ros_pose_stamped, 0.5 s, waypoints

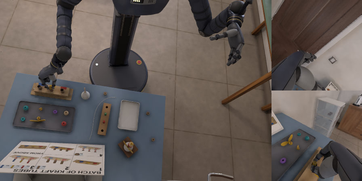R 368 -481 72, 42 3 -91, 0 -100 -3, 4, tips 15 32 125, 16 57 126, 7 45 64, -10 42 57, -22 42 52. L 456 249 535, 48 -87 -12, -87 -49 5, 96, tips 15 12 123, 21 -106 124, 4 -106 125, -13 -107 122, -28 -104 102. Camera 849 -274 1194, -35 21 -92, 14 98 17
right_pose: {position: {x: 0.3679, y: -0.4815, z: 0.0719}, orientation: {x: -0.977, y: 0.005, z: -0.215, w: 0.017}}
right_gripper: {position: 0.0038}
right_thumb: {thumb_x: 0.0149, thumb_y: 0.0321, thumb_z: 0.1248}
right_index: {index_x: 0.0161, index_y: 0.0568, index_z: 0.1263}
right_middle: {middle_x: 0.0067, middle_y: 0.0451, middle_z: 0.0642}
right_ring: {ring_x: -0.0097, ring_y: 0.0423, ring_z: 0.0575}
right_little: {little_x: -0.0218, little_y: 0.0416, little_z: 0.0520}
left_pose: {position: {x: 0.4561, y: 0.2486, z: 0.5353}, orientation: {x: 0.654, y: -0.366, z: 0.561, w: 0.351}}
left_gripper: {position: 0.0960}
left_thumb: {thumb_x: 0.0150, thumb_y: 0.0120, thumb_z: 0.1231}
left_index: {index_x: 0.0211, index_y: -0.1056, index_z: 0.1242}
left_middle: {middle_x: 0.0040, middle_y: -0.1062, middle_z: 0.1253}
left_ring: {ring_x: -0.0126, ring_y: -0.1069, ring_z: 0.1215}
left_little: {little_x: -0.0282, little_y: -0.1044, little_z: 0.1022}

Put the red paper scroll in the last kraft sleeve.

right_pose: {position: {x: 0.3830, y: -0.4594, z: 0.1075}, orientation: {x: -0.977, y: 0.005, z: -0.214, w: 0.017}}
right_gripper: {position: 0.0150}
right_thumb: {thumb_x: 0.0149, thumb_y: 0.0264, thumb_z: 0.1246}
right_index: {index_x: 0.0150, index_y: 0.0671, index_z: 0.1251}
right_middle: {middle_x: 0.0067, middle_y: 0.0451, middle_z: 0.0685}
right_ring: {ring_x: -0.0097, ring_y: 0.0413, ring_z: 0.0618}
right_little: {little_x: -0.0219, little_y: 0.0406, little_z: 0.0553}
left_pose: {position: {x: 0.4562, y: 0.2488, z: 0.5352}, orientation: {x: 0.654, y: -0.366, z: 0.561, w: 0.351}}
